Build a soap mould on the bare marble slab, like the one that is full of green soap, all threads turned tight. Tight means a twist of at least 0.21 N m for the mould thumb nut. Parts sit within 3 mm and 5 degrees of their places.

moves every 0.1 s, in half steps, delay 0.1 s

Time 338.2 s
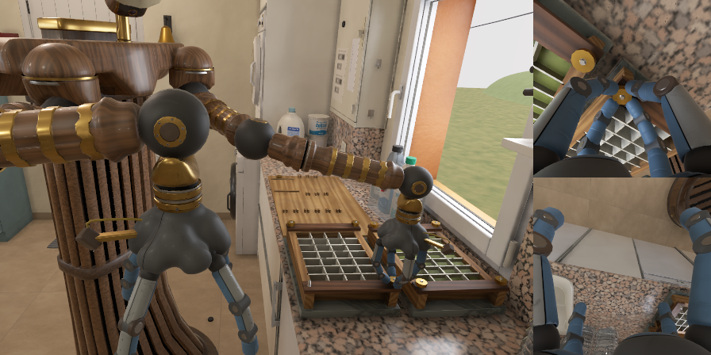C520 R476591355500600500545500589196t500390679i609500679m500609679r391500679e372533355 L597644454500600500490500401022t500520679i520499679m500478678r478500678e496555479

L499496504498596500500e514500509
L499496504500596500500
L499496506500596500500e510502508
L499496506500596500500
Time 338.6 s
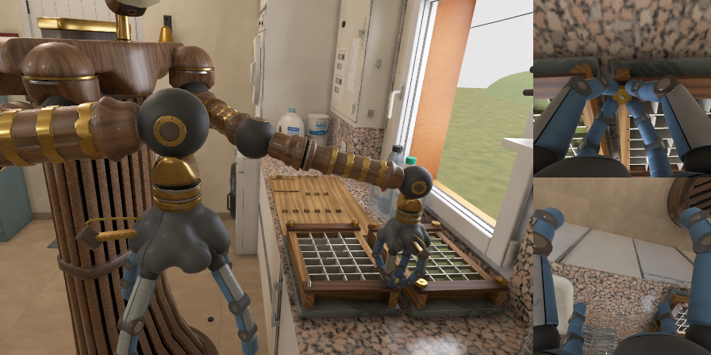C520 R476591355500600500545500589196t500390679i609500679m500609679r391500679e372533355 L596644454500600500426500433022t500520679i520499679m500478678r478500678e496555478

L499496506500594500500e512500508
L499496506500594500500
L499496506500596500500
L501496504500596500500e512504509
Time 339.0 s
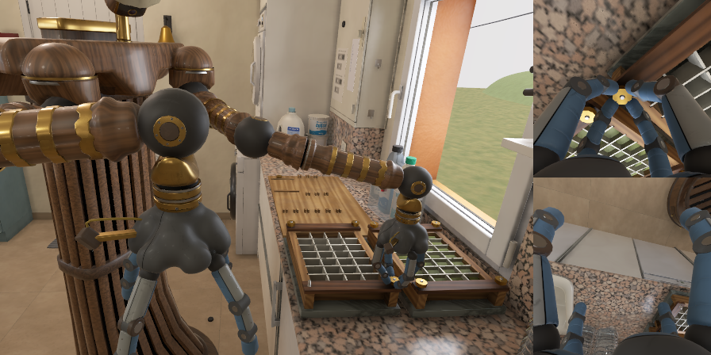C520 R476591355500600500545500589196t500390679i609500679m500609679r391500679e372533355 L596644454500600500400500498022t500520679i520500679m500478678r478500678e496554478

L501496504500596500500t500488494i485503492m499513493r513498493
L501496504500596500500e514498509
L501496504500596500500
L501496504500594498500
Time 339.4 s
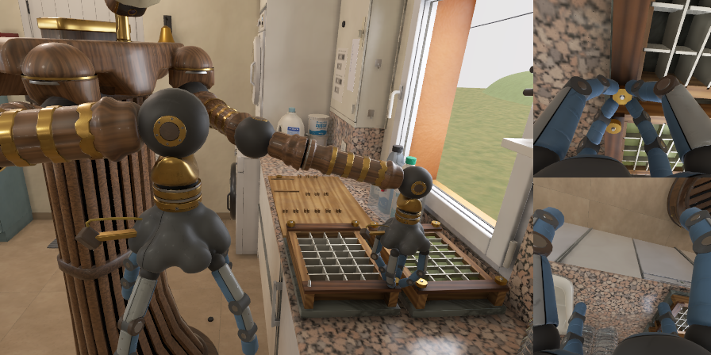C520 R476591355500600500545500589196t500390679i609500679m500609679r391500679e372533355 L596644454500600500424500566022t500520679i520500679m500479678r478500678e496554479

L501496504500594498500e512498506
L501494504500596500500
L501496504500596500500
L501496504500596500500
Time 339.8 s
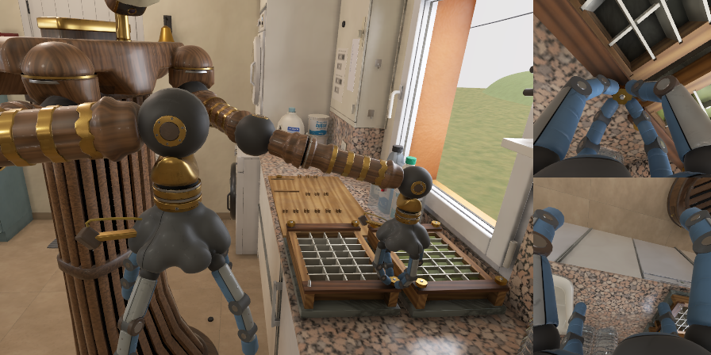C520 R476591355500600500545500589196t500390679i609500679m500609679r391500679e372533355 L596644454500600500487500599022t500520679i520500679m501478678r478500678e496553479

L500494502500596500500m497513493r513500493e510496508
L500494502498596498500
L500494502498596498500
L498494502500596500500e512502508
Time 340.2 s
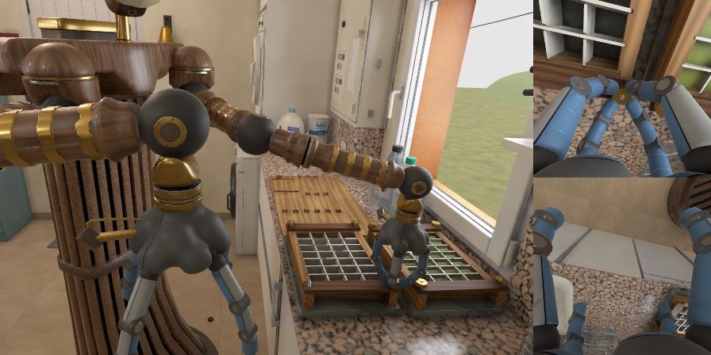C520 R476591355500600500545500589196t500390679i609500679m500609679r391500679e372533355 L596644454500600500556500583022t500520679i520500679m500478678r478500678e496552479

L498494502500590500500
L498496502500582498500
L498494502500562498500
L498494502500530500500
